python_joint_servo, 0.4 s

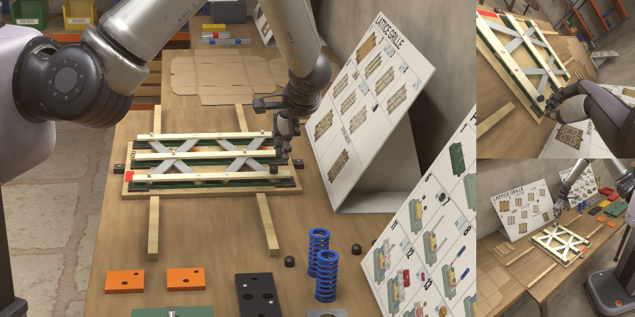R joints 152 31 -22 110 49 -28 -116, 450 -298 88, -1 -1 -100, 80 60 -1, 8, tips 13 29 105, 21 47 106, 5 51 106, -8 35 49. Torso joints 728. Base. Camera -737 -766 628, 83 39 -40, 43 -90 1
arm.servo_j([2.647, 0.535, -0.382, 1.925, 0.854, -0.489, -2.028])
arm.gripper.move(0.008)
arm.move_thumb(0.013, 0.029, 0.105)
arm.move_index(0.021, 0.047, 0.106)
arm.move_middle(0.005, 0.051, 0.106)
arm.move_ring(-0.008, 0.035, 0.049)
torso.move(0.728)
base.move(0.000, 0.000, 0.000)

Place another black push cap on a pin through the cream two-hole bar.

arm.servo_j([2.485, 0.379, -0.080, 1.874, 1.073, -0.281, -1.907])
arm.gripper.move(0.000)
arm.move_thumb(0.014, 0.036, 0.103)
arm.move_index(0.019, 0.043, 0.105)
arm.move_middle(0.005, 0.047, 0.104)
